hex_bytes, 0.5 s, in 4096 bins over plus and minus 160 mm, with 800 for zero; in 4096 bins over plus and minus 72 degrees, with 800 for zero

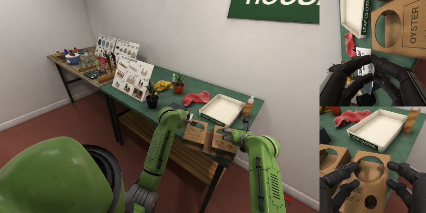R 365 540 516, 11 58 81, 99 0 -13, 50, tips 18 -33 146, 18 33 146, -18 33 146, -18 -33 147. L 137 532 621, 41 59 69, -28 80 -52, 0, tips 19 2 145, 18 -8 145, -18 -5 145, -18 5 146. Base. Head 42 36. Camera 1528, 0 59 81, 100 0 0

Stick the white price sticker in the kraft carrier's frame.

7CC76B83A8367FE7DD9AE800800800800800800800800800800800800B989A962773D758791FFF800800800800800800800800800800800800800800800800800
